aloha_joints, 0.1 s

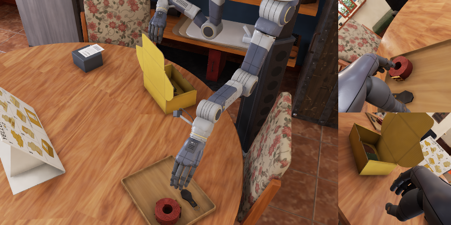R joints 43 8 9 100 54 -114 -86, 353 -299 137, 15 21 -97, 55 80 25, 26, tips 15 26 124, 21 67 125, 4 67 125, -13 68 122, -27 70 110. L joints 24 27 12 72 -10 -52 6, 554 505 101, 13 11 -99, -76 -62 -17, 96, tips 15 10 124, 21 -102 126, 4 -104 126, -13 -104 121, -27 -99 105. Torso joints 660. Base. Camera 856 1138 1038, -27 -68 -68, -94 35 2
[0.413, 0.465, 0.202, 1.263, -0.167, -0.904, 0.097, 1.00, 0.015, 0.010, 0.124, 0.021, -0.102, 0.126, 0.004, -0.104, 0.126, -0.013, -0.104, 0.121, -0.027, -0.099, 0.105, 0.744, 0.133, 0.151, 1.745, 0.943, -1.987, -1.506, 0.27, 0.015, 0.026, 0.124, 0.021, 0.067, 0.125, 0.004, 0.067, 0.125, -0.013, 0.068, 0.122, -0.027, 0.070, 0.110, 0.660, 0.000, 0.000, 0.000]

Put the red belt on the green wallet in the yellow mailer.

[0.446, 0.661, 0.216, 0.934, -0.276, -0.751, 0.187, 1.00, 0.015, 0.011, 0.124, 0.021, -0.103, 0.125, 0.004, -0.103, 0.126, -0.013, -0.104, 0.121, -0.028, -0.103, 0.103, 0.745, 0.133, 0.151, 1.745, 0.943, -1.987, -1.506, 0.28, 0.015, 0.026, 0.124, 0.021, 0.067, 0.125, 0.004, 0.067, 0.125, -0.013, 0.068, 0.122, -0.027, 0.070, 0.110, 0.660, 0.000, 0.000, 0.000]
